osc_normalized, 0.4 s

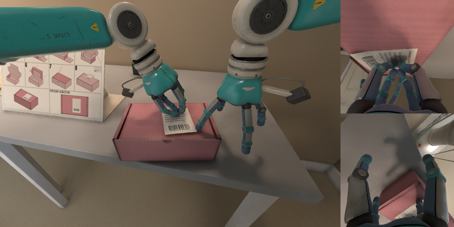R 413 -147 891, 0 -6 -100, -5 100 -6, 126, tips 0 -72 123, 73 0 123, 0 76 122, -73 0 123. L 471 -25 897, 1 -49 -87, 70 62 -34, 7, tips 0 11 125, 12 0 125, 0 -9 123, -9 0 124. Base. Head 0 36. Camera 163 -1 1108, 81 -1 -59, -1 -100 0

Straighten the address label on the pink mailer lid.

[0.000, -0.026, -0.002, 0.000, 0.000, 0.000, -1.00, 0.000, 0.000, 0.000, 0.000, 0.000, 0.000, 0.000, -0.043, 0.019, 0.000, 0.000, 0.000, -0.142, 0.203, 0.102, 0.000, 0.000, 0.000, 0.92, 0.000, -0.042, -0.016, -0.037, 0.000, -0.015, 0.000, 0.000, 0.000, 0.000, 0.000, 0.000, 0.000, 0.000, 0.000, 0.000, 0.000]
